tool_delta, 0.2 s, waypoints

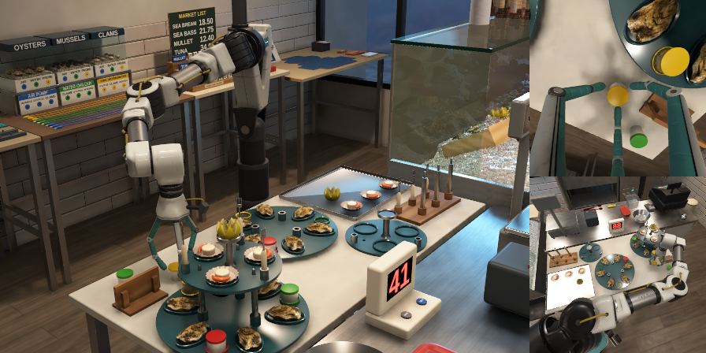R -245 786 1420, 0 100 0, -64 0 -76, 55, tips 0 -34 199, 29 17 199, -29 17 200. Base. Camera 820, -1 36 93, 100 2 0

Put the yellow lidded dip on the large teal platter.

R500500506500500501500t500500500i500500500m500500500 B500500500
